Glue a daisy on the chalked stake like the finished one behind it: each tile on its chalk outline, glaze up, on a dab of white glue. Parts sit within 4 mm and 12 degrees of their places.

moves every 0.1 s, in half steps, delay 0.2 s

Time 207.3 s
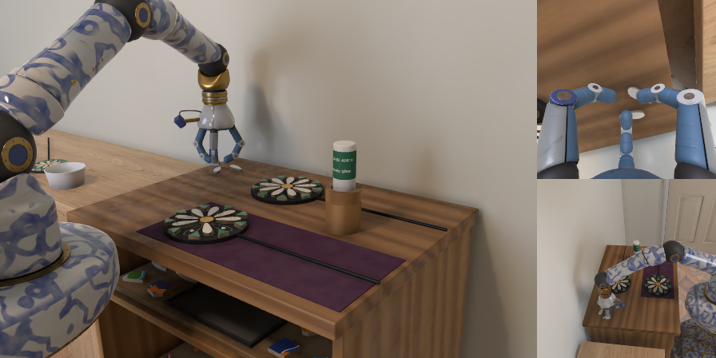C517 R467588566500600499506501600030t500476632i520512633m480511632e437499495

hold
hold
R501498498
hold
R496502499500502500500
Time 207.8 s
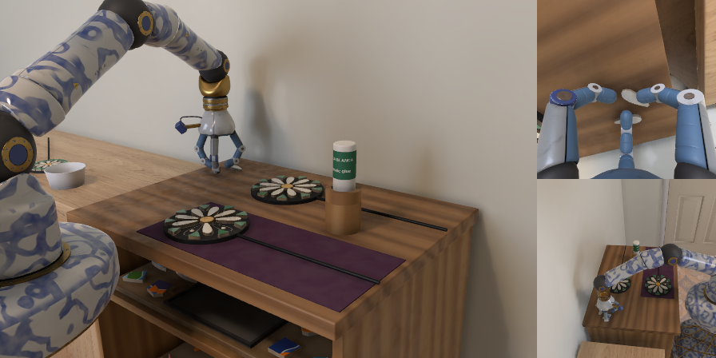C517 R467590567500600500507500600030t500476632i520512633m480511632e437500496

R490504499500504500500
R492508500
R498512501
R500510500
hold
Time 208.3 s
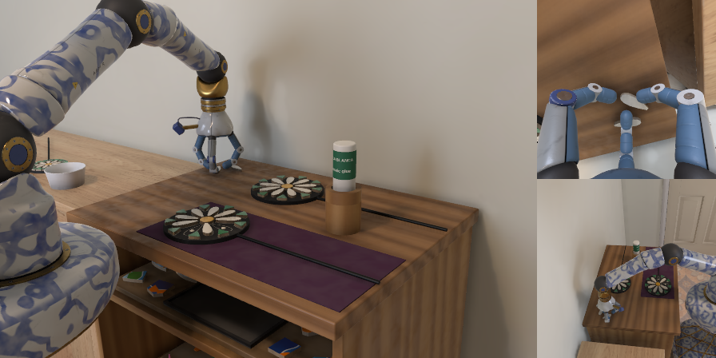C517 R466591567500600500509500600030t500476632i520512633m480511632e437500496

hold
Rt500503500i497498500m502499500
Rt500506500i496497500m504498500
Ri496497500
Rt500504500i495497500m504498500
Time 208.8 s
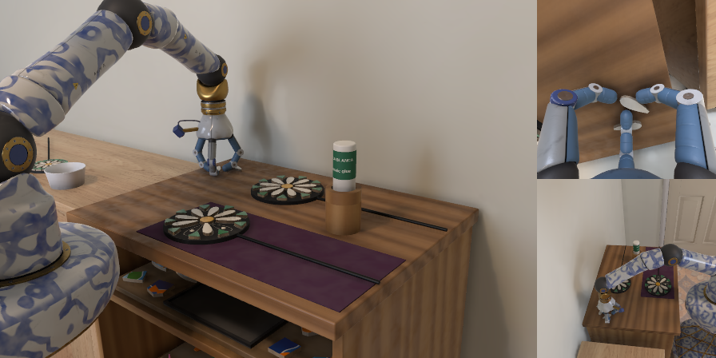C517 R466592567500600500509500600026t500479633i518511633m482511632e437500496

Rt500503500i495498500m504498500
Rt500503500i495498500m504498500
Rt500501500i500500499m499500500
Rt500500499i496498497m503498498
Rt500502497i493497495m506497496
Rt500504497i492496495m508496495
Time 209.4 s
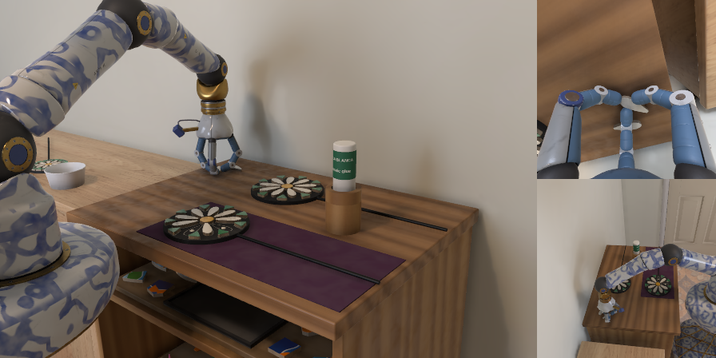C517 R466592567500600500509500600017t500484633i515508633m484509633e437500496

hold
hold
R500490500
R501480498500498500500m509497495
R501466488500492500500
R504458472500484500500
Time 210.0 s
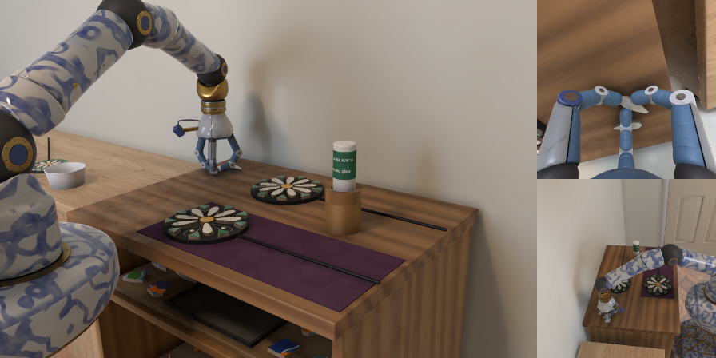C517 R466591567500600500509500600017t500484631i514508633m484508633e436499495

R509462442500478500500
R511474414500474500500t500502499i491497495
R514486396500470500500i491498495
R515494390500470500500
R516498388498472499500
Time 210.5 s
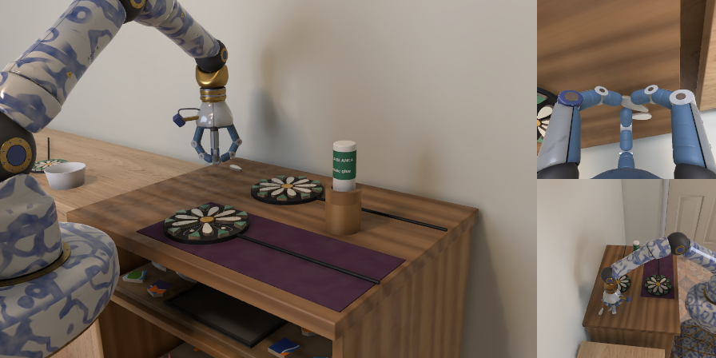C517 R468582551500600501489499599016t500484631i515507633m485508633e437483481

R515500386498472501500
R515500384498470501500m509497494
R515500384498470501500i490498494
R515500386498472499500
R517500386500472500500
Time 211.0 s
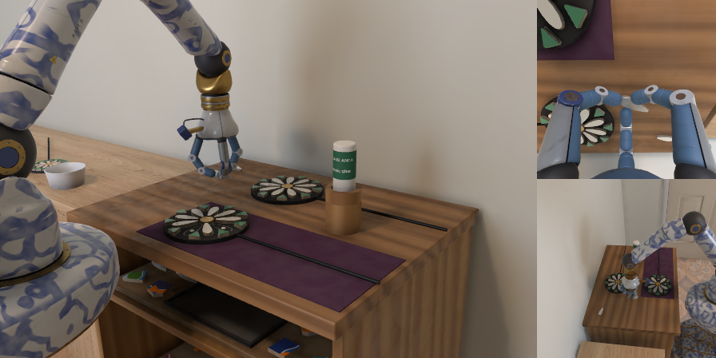C517 R473582520500600501462499592016t500484631i515507633m485508633e437470462

R517498384499470502500
R516500388498470501500
R512502393498470499500i490499494
R513506406498472499500
R510512424498476499500
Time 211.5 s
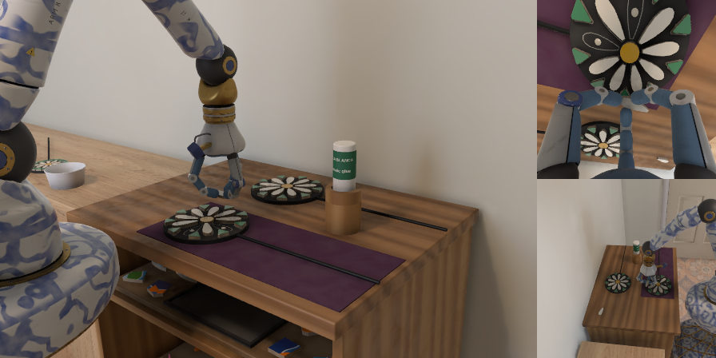C517 R477582488500600501437499578016t500484631i515507633m485508633e433463445

R508518444498480499500
R505518468498488499500
R501516488500494500500t500501500
R499510498
R500502500498498499500m510497494
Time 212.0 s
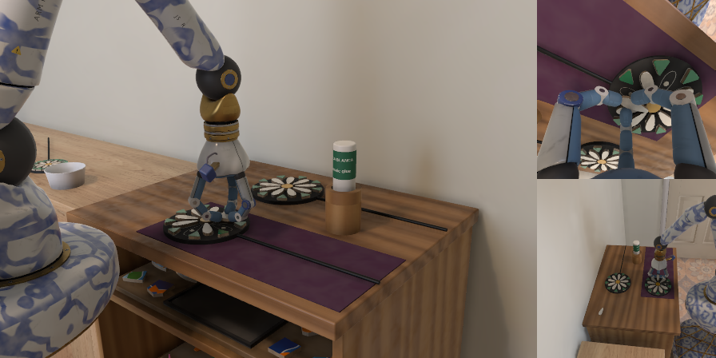C517 R480586472500600501424500565016t500484631i515507633m485508633e435463441

hold
hold
R502504501
R501510502499502502500
R499512502
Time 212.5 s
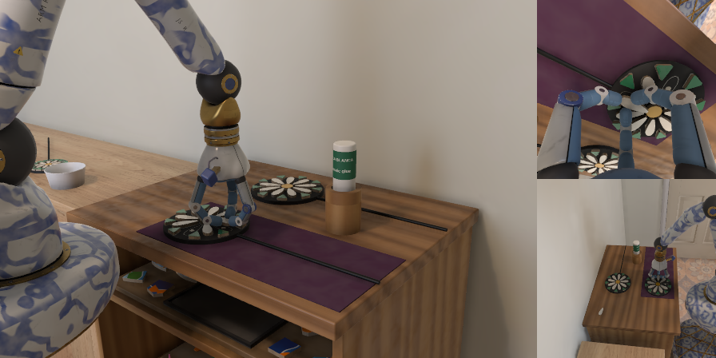C517 R480587472501600500423500564016t500484632i515507633m484508633e435463441

R500510500
hold
Rm510498494
hold
hold
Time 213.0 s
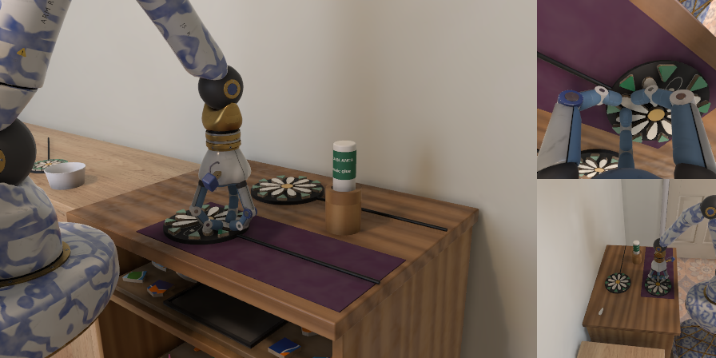C517 R480589472500600500424500565016t500484632i515507633m485508632e437464442

Rt500501500i495500498m505499498
R500500500t500499500i499500500m500500501
R500498500i501500500m499500500
Rt500498500i502501500m498501500
Rt500497500i503502500m497502500
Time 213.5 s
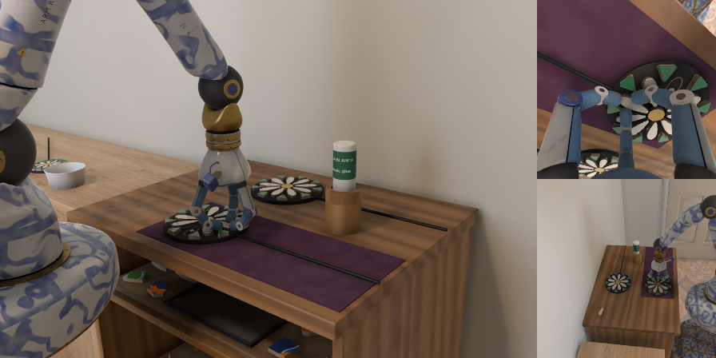C517 R480589472500600500424500565017t500484632i515507633m485508632e437464442

Rt500496500i503503500
hold
Rm499501500
Rm499501500
R500498500t500498501i502501500m497503501
R500492500t500497501m496503501
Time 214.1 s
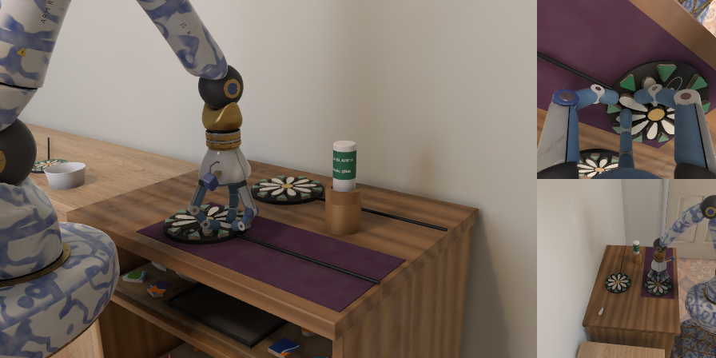C517 R480589472500600500424500565025t500479632i518510633m482509632e437464442

R499486504500504500500t500498500m498502500
R498478520500512500500i501501500
R500472544500520500500
R499478575500530500500
R499488598500536500500
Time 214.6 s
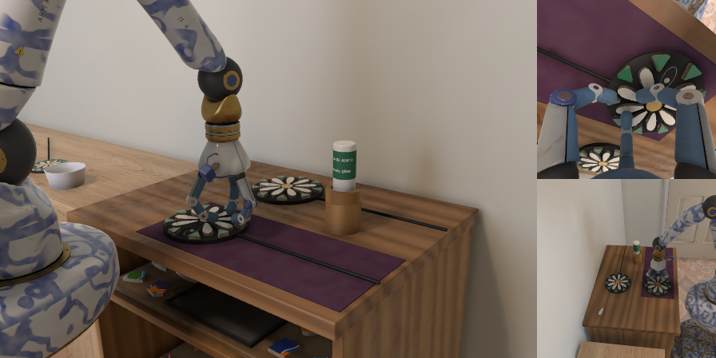C517 R480584477500600500430500571030t500477632i520511633m479512632e434463443

R499496612500538500500
R499498618500540500500
R500500623502540501500
R498500622502540501500
R498500622501540498500
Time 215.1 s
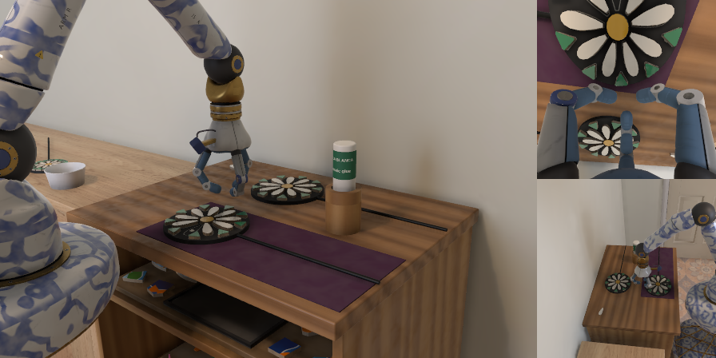C517 R479582508499600499460500592030t500477632i520512633m479512632e439469458

R499500625501540498500
R499500625502540501500
R498500622502540501500
R500500623502540499500
R500502623502540499500
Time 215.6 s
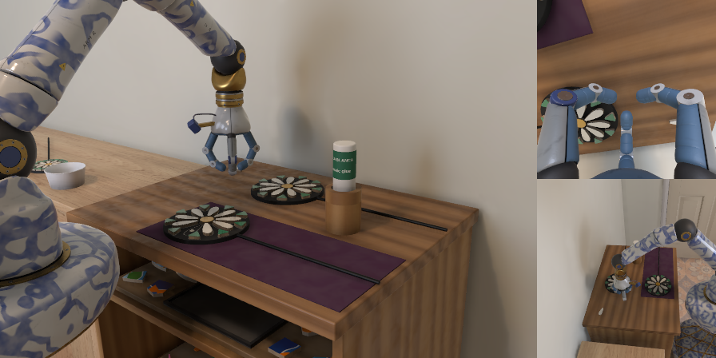C517 R477582542499600499498501600030t500477632i520512633m479512632e441484480

R500506615502540499500
R501512602501538498500
R502522580502532499500
R500532556502526499500
R502528528502518499500
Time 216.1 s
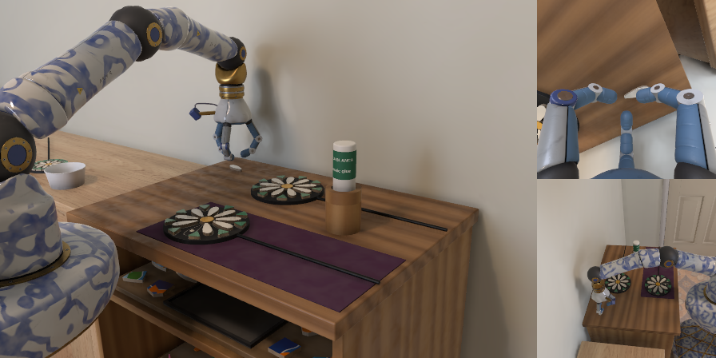C517 R476585571499600499533501594030t500477632i520512633m479512632e441511499

R504520509502510501500
R502510501
hold
hold
hold
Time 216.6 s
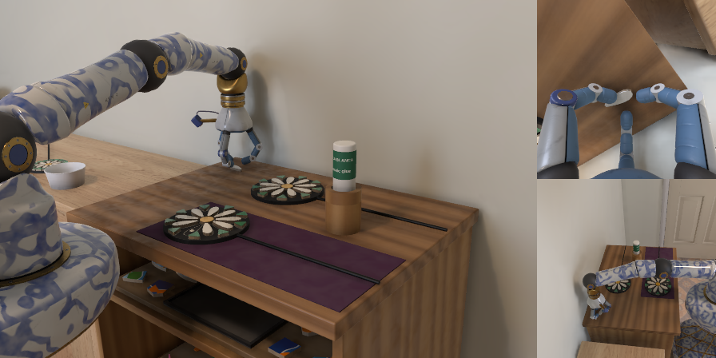C517 R476590575499600500542500591030t500477632i520512633m479512632e441520502

R496502499501498498500
R492504498
R493508496
R499512498500498500500
R500508500
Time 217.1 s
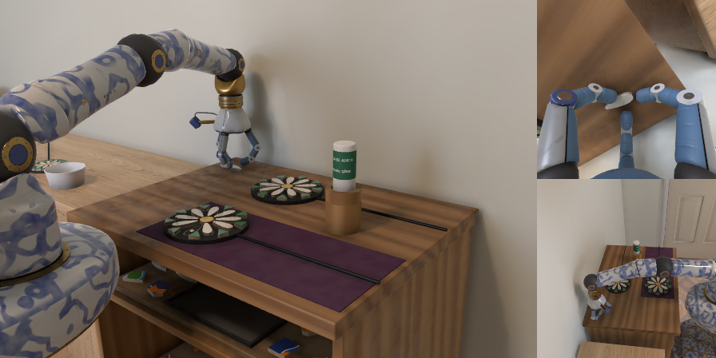C517 R475591575500600500541500591030t500477632i520512633m479512632e440517502

hold
hold
Rt500503500i497499499m502499500
Rt500505500i495497499m504498500
Ri495497500
Rt500504500i496498500m504498500
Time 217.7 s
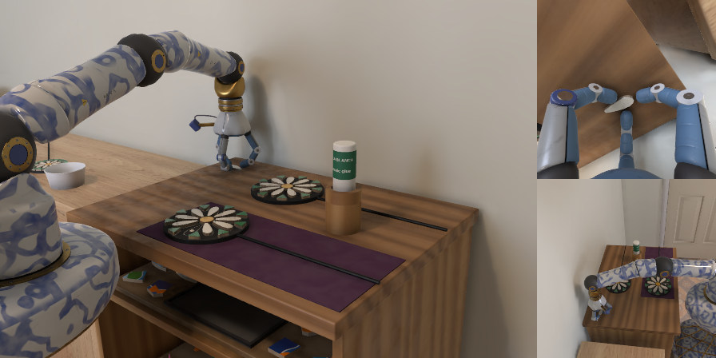C517 R475592575500600500540500591028t500479632i519511633m480512632e440518502

Rt500503500i496498500m504497500
Rt500503500i496498500m504497500
Rt500501500i496497500m501499500
Rt500500499i498499498m502498498
Rt500503497i496497496m505497496
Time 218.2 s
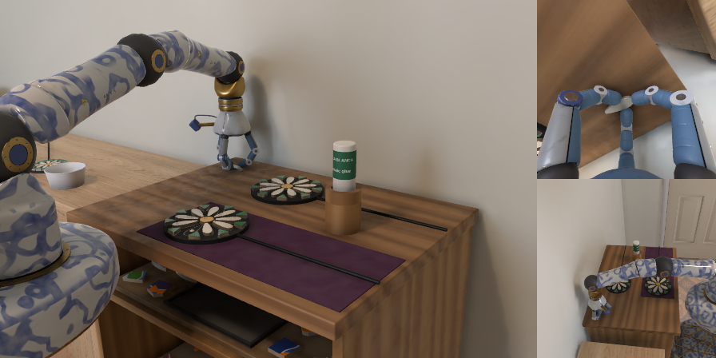C517 R475592575500600500540500591017t500483633i513508633m484509633e440518502

hold
Ri497499498
hold
hold
R500492500500498500500m505496497
R499480498500494500500
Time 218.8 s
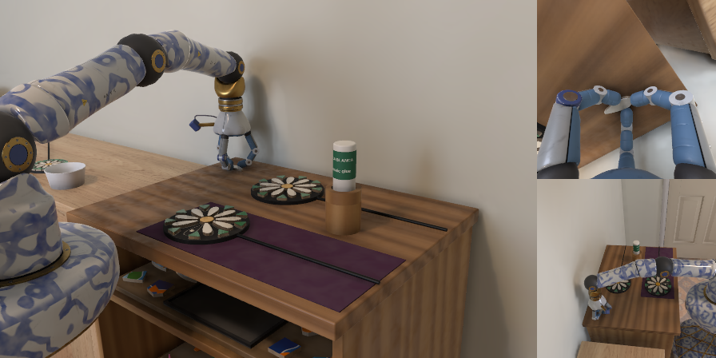C517 R475592575500600500540500591016t500483632i513507632m485509632e440518502

R498466487500484500500
R498458472500472500500i497498499
R493462444500460500500m505495496
R489474418500452500500t500504497i497498498
R484484397500448500500t500505497i496497497m506494495
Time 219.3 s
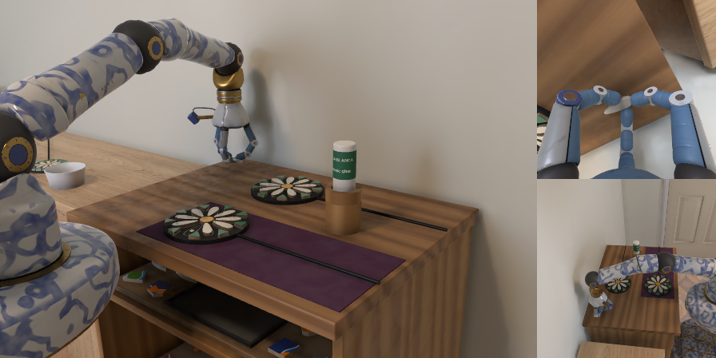C517 R475585570500600500525499597016t500483632i512507632m485509633e440503496

R485494387498446499500
R485498387498446501500
R485500387498446501500
R486500385498446501500
R486500385498446501500
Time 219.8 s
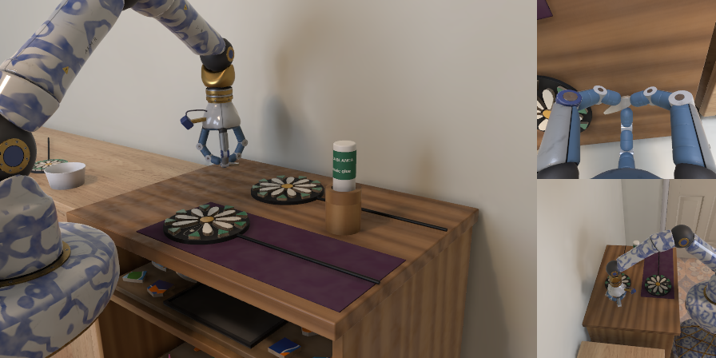C517 R471582542501600501474499597016t500483632i512507632m485509632e438478475

R485500387498448501500
R486500385498446501500
R486500385498446501500
R485500387498446501500
R485500387498446501500
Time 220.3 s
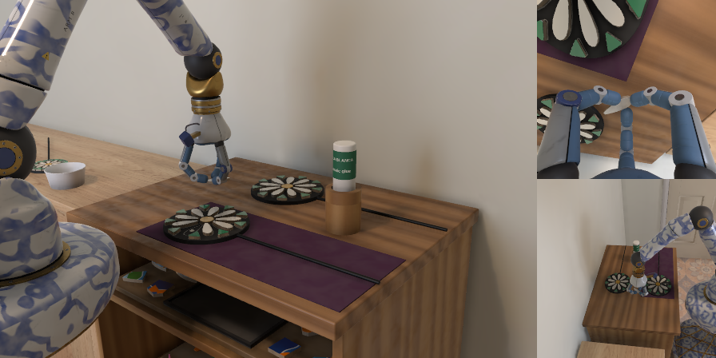C517 R468582510501600501429500571016t500483632i512507632m485509632e433465454

R486500390498448499500i497497498m506493495
R487504396498446499500
R488506407498446501500
R490512426498456501500
R493518446499464502500
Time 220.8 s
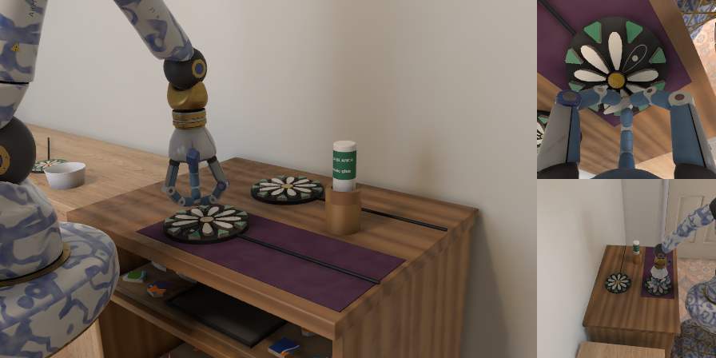C517 R464582480501600501403501526016t500482632i512507632m485509632e424459440

R496518470499476502500
R499516489498488499500
R499508498498494499500t500506496i498498499
R498502499
R500500500
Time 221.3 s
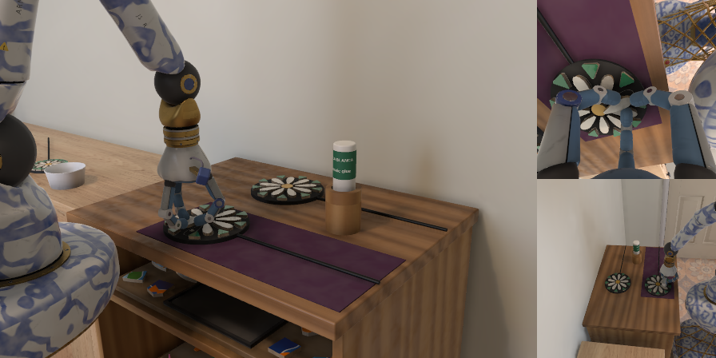C517 R463587470500600500400500501016t500482633i512507632m485509632e425459438

hold
hold
R501504498500504500500
R499510498500508500500
R500512500
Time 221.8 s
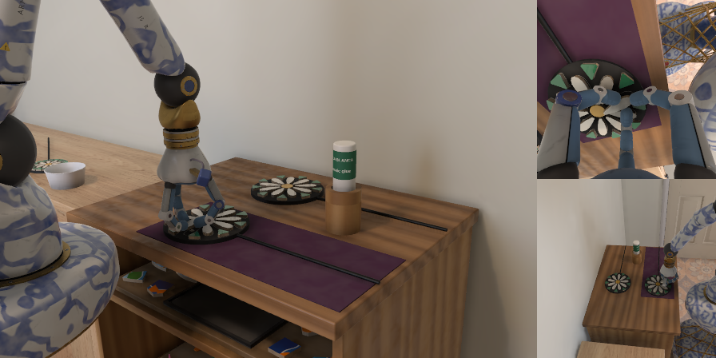C517 R463587470500600500400500501016t500482632i513506632m485509632e425459438

R500510500
hold
hold
hold
Rt500503498i499500499m503496497
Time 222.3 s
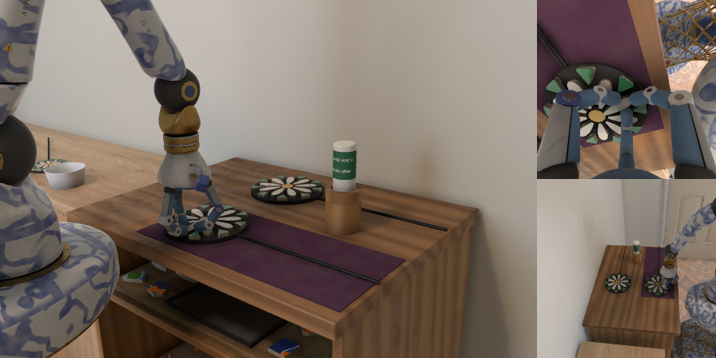C517 R463589469500600500400500504016t500483632i513506632m485509632e427460439

R500500500t500500501i499500500m501500500
R500498500t500499500i501500500m499501500
Rt500498500i502501500m498501500
Rt500497500i503502500m497501500
Ri505503500
Rt500498500
hold
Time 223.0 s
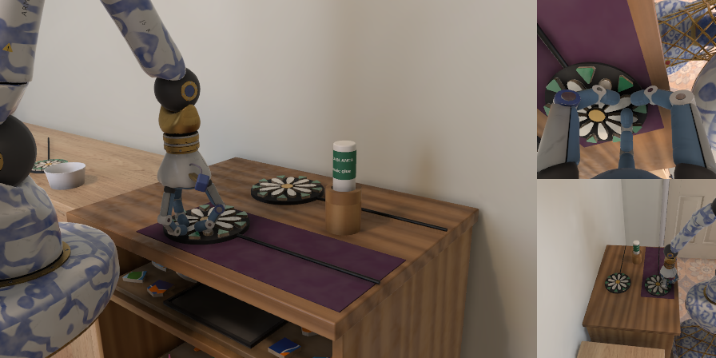C517 R463589469500600500400500504021t500481632i515508632m483510632e427460439

hold
R500498500t500497501i502502500m498501500
R500492500t500495501i502502500m497502500
R500484500t500497501
R501464502t500494500i506504500m494504500
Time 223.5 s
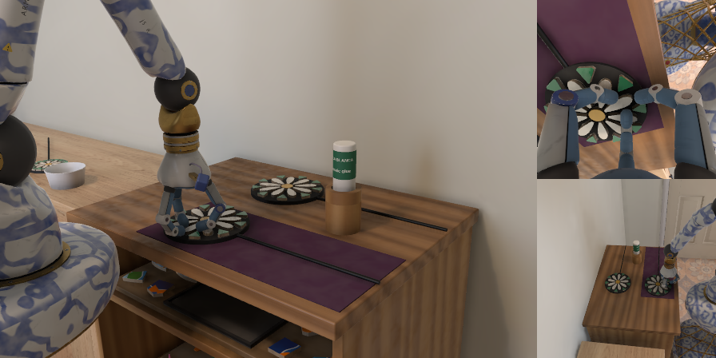C517 R463588469500600500400500504028t500477632i519511632m481511633e426459438

R505444506t500491503i511506504m490506504
R510424509t500488507i514508510m486508510
R518406518t500484513i515508513m485508513
R524396524t500483510i515509509m484509509
R528400527t500482506i515509505m485509505
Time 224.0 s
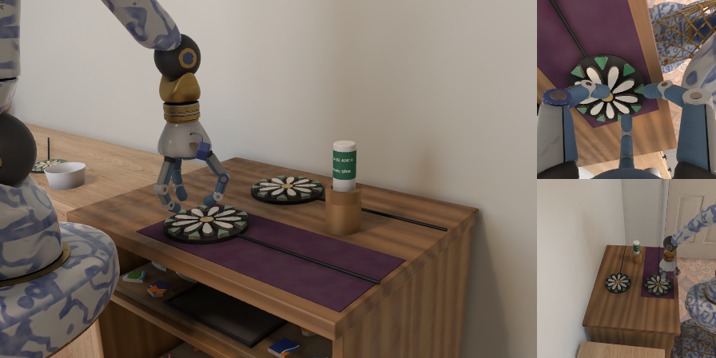C517 R465570472501600500400501505062t500462641i535520642m466520642e413456435

R526412526t500483501i515509501m485509501
R521430521t500482499i516509500m485509500
R516450515t500481499i516509500m484509499
R510468509t500481500i516509500m484509500
R507484506t500486500i513507500m487507500
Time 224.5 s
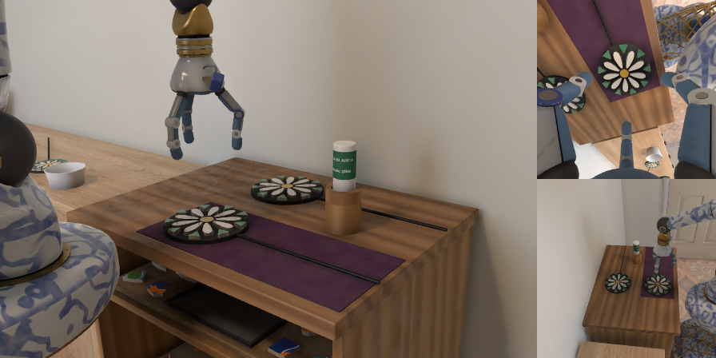C517 R470548478500600500400500505118t500433646i558534647m442534647e408456434

Ri507504500
Rt500497500
R500500500
hold
hold
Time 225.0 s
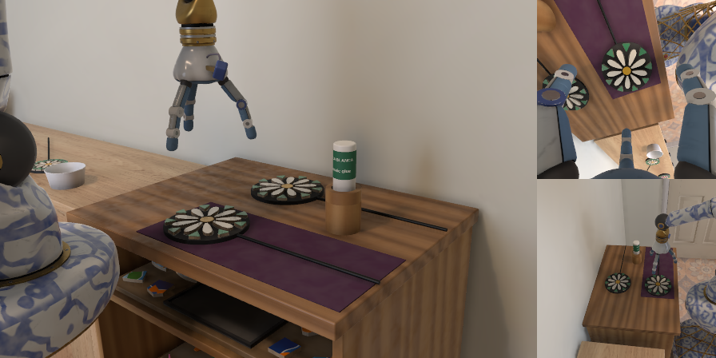C517 R471546478500600500400500505142t500418646i571541647m429541647e408456434

hold
hold
hold
hold
hold
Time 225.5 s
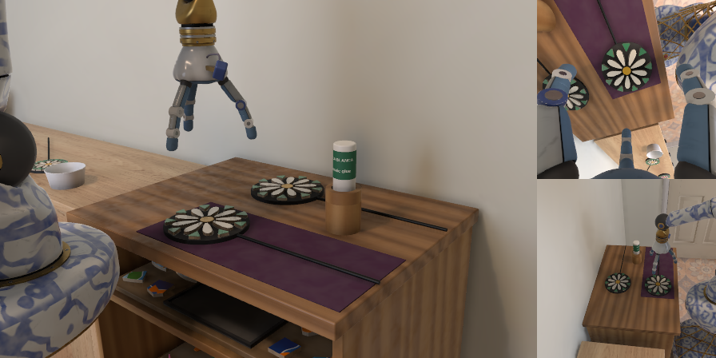C517 R471546478500600500400500505142t500418646i571541647m429541647e408456434

hold
